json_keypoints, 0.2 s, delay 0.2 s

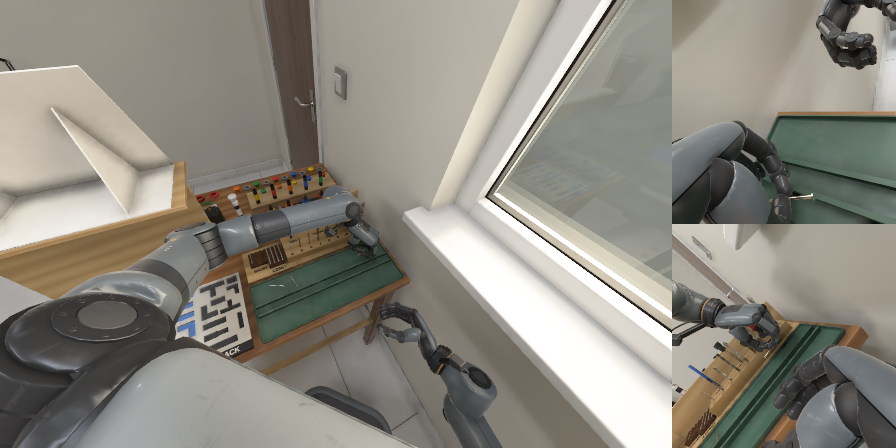R 363 -19 57, -9 98 -17, 99 6 -16, 30, tips 17 23 123, 26 70 125, 6 70 124, -15 70 121. L 557 95 43, -1 8 -100, -8 99 8, 0, tips 17 -39 107, 24 -51 109, 6 -45 65, -13 -42 57. Base. Head 20 48. Camera 124 27 665, 63 23 -74, 34 -94 0
{"right": {"points": [373.6, -136.7, 78.4, 338.5, -20.4, 61.5, 388.1, -17.5, 53.4], "thumb": [17.0, 23.4, 123.5], "index": [25.6, 70.1, 124.6], "middle": [5.6, 70.3, 124.5], "ring": [-14.7, 70.1, 121.2]}, "left": {"points": [558.2, 85.3, 162.3, 556.2, 104.7, 43.4, 557.8, 84.8, 41.8], "thumb": [17.3, -38.8, 106.9], "index": [24.3, -50.7, 108.9], "middle": [5.6, -44.8, 65.0], "ring": [-13.5, -42.1, 57.5]}, "base": [0.0, 0.0, 0.000], "head": [0.352, 0.838]}

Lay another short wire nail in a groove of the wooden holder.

{"right": {"points": [373.7, -136.6, 78.4, 338.5, -20.4, 61.5, 388.5, -17.5, 53.3], "thumb": [17.1, 23.0, 123.8], "index": [25.6, 69.7, 124.7], "middle": [5.6, 69.9, 124.6], "ring": [-14.8, 70.4, 121.2]}, "left": {"points": [505.4, 123.4, 179.9, 510.4, 150.8, 62.8, 502.5, 132.7, 59.9], "thumb": [18.2, -41.5, 105.7], "index": [24.3, -47.6, 106.2], "middle": [5.6, -44.8, 64.9], "ring": [-13.3, -42.1, 57.4]}}
